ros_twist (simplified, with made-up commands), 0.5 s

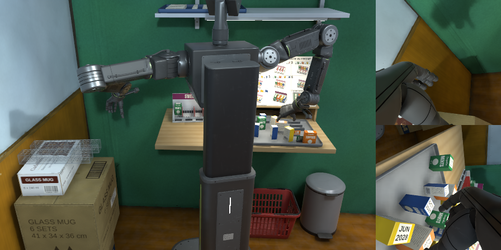R 218 -421 120, 55 -28 -79, 32 94 -11, 48, tips 13 -2 105, 12 80 105, 5 36 62, -8 34 55, -18 33 50. L 341 429 182, 0 0 -100, -90 -43 0, 81, tips 13 10 103, 18 -89 104, 3 -90 105, -11 -90 102, -24 -88 86. Base. Camera -1270 405 802, 90 -19 -40, -20 -98 0

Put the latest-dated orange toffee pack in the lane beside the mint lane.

right_twist: {linear: {x: -0.114, y: -0.161, z: -0.046}, angular: {x: 0.24, y: 0.13, z: 0.01}}
right_gripper: {position: 0.048}
right_thumb: {thumb_x: 0.000, thumb_y: 0.000, thumb_z: 0.000}
right_index: {index_x: 0.000, index_y: 0.000, index_z: 0.000}
right_middle: {middle_x: 0.000, middle_y: 0.000, middle_z: 0.000}
right_ring: {ring_x: 0.000, ring_y: 0.000, ring_z: 0.000}
right_little: {little_x: 0.000, little_y: 0.000, little_z: 0.000}
left_twist: {linear: {x: 0.000, y: -0.001, z: 0.000}, angular: {x: 0.00, y: 0.00, z: 0.00}}
left_gripper: {position: 0.081}
left_thumb: {thumb_x: 0.000, thumb_y: 0.000, thumb_z: 0.000}
left_index: {index_x: 0.000, index_y: 0.000, index_z: 0.000}
left_middle: {middle_x: 0.000, middle_y: 0.000, middle_z: 0.000}
left_ring: {ring_x: 0.000, ring_y: 0.000, ring_z: 0.000}
left_little: {little_x: 0.000, little_y: 0.000, little_z: 0.000}
cmd_vel: {linear: {x: 0.000, y: 0.000}, angular: {z: 0.000}}
